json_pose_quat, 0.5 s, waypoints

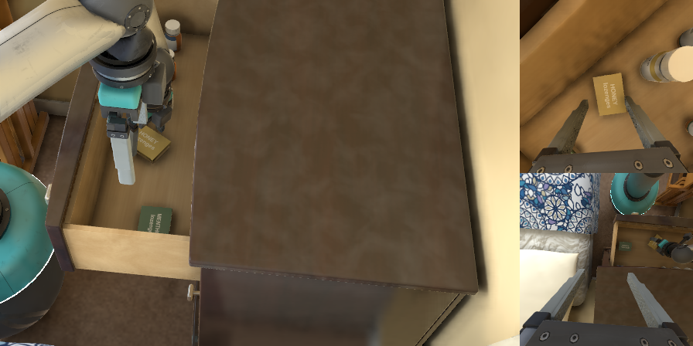R 426 -178 450, 0 0 -100, 0 100 0, 80. L 370 124 45, -12 8 -99, 56 83 -1, 68. Camera 555 -644 1112, 3 56 -83, 99 7 9
{"right": {"position": [0.426, -0.178, 0.450], "rotation": [0.000, 0.000, 1.000, 0.000], "gripper": 0.080}, "left": {"position": [0.370, 0.124, 0.045], "rotation": [0.069, -0.295, -0.953, -0.018], "gripper": 0.068}}

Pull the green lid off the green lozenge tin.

{"right": {"position": [0.426, -0.179, 0.450]}, "left": {"position": [0.393, 0.028, 0.058], "rotation": [-0.028, -0.521, -0.853, 0.023]}}
